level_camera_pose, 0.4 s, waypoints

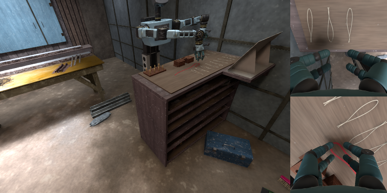R 470 454 1212, 17 99 0, 4 0 -100, 22, tips 19 -19 131, 19 19 131, -19 19 131, -19 -19 131. L 579 379 1522, 0 100 0, -84 0 -55, 34, tips 19 25 109, 19 -25 110, -19 -25 110, -19 25 110. Base. Camera 1403, -5 57 82, 100 8 0
R618614553517599500504500400022t500500500i500500500m500500500r500500500 L645595631500600500416500445034t500500500i500500500m500500500r500500500 B500500500

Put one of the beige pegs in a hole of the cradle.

R604591549509600499489500401022 L644595630500600500416500445034
